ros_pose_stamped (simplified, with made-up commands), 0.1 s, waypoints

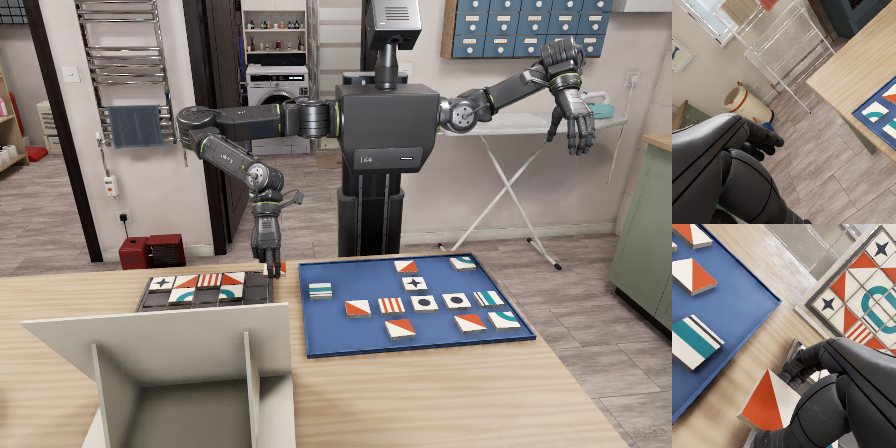R 439 -327 926, -1 0 -100, 100 -1 -1, 46, tips 12 11 104, 20 69 105, 6 69 105, -8 34 48, -18 34 43. L 417 323 1187, 0 0 -100, -100 -1 0, 81, tips 13 10 103, 18 -89 104, 3 -90 105, -11 -90 102, -24 -88 86. Base. Camera 1355 -296 1475, -89 11 -44, 12 99 0
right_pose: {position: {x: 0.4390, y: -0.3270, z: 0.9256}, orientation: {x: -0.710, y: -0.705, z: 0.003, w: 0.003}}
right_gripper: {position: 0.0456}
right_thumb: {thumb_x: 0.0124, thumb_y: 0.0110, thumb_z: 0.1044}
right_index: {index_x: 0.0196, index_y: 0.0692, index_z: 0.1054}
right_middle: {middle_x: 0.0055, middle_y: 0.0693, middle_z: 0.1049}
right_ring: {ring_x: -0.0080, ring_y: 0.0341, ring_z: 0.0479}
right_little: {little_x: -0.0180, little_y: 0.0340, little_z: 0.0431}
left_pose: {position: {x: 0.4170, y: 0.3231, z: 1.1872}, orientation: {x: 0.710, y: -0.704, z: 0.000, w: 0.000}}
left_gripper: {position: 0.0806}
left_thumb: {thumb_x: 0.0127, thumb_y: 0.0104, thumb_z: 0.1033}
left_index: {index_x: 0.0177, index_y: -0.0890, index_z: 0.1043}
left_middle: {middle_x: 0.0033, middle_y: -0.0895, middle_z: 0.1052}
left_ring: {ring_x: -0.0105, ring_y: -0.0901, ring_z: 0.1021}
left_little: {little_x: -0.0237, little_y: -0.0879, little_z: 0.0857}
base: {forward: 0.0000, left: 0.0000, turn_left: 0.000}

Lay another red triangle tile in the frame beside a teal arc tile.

right_pose: {position: {x: 0.4597, y: -0.3724, z: 0.9059}, orientation: {x: -0.707, y: -0.707, z: 0.000, w: -0.001}}
right_gripper: {position: 0.0308}
right_thumb: {thumb_x: 0.0135, thumb_y: 0.0238, thumb_z: 0.1034}
right_index: {index_x: 0.0198, index_y: 0.0630, index_z: 0.1046}
right_middle: {middle_x: 0.0056, middle_y: 0.0630, middle_z: 0.1040}
right_ring: {ring_x: -0.0090, ring_y: 0.0352, ring_z: 0.0468}
right_little: {little_x: -0.0181, little_y: 0.0351, little_z: 0.0430}
left_pose: {position: {x: 0.4169, y: 0.3233, z: 1.1871}, orientation: {x: 0.707, y: -0.707, z: 0.000, w: 0.000}}
base: {forward: 0.0002, left: 0.0008, turn_left: 0.000}
